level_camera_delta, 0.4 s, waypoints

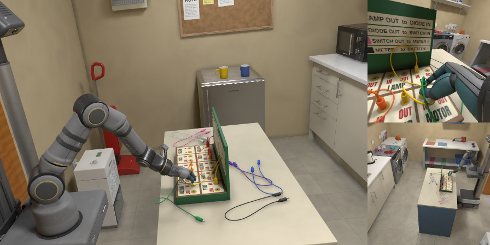R -29 680 1086, 42 77 48, 78 -4 -62, 3, tips 13 26 105, 13 47 106, 5 38 54. Base. Camera 756, -3 37 93, 100 9 0

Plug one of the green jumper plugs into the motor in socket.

R500509500500500500497t501509498i502491497m500500499 B500500500
